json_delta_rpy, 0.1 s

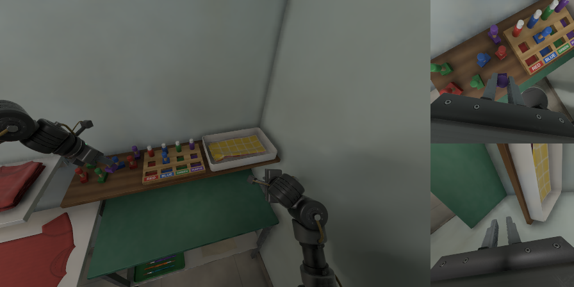R 534 -205 1084, 67 -4 -74, 74 -3 67, 18. L 562 416 1179, 40 -21 -89, -49 -87 -1, 22. Base. Head 0 41. Camera 134 1 1645, 75 0 -66, 0 -100 0

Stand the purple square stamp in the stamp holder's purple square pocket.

{"left": {"position": {"x": 3.7, "y": -8.7, "z": 3.8}, "rotation": {"roll": -0.1, "pitch": 0.0, "yaw": 1.1}, "grip": 0.14}}
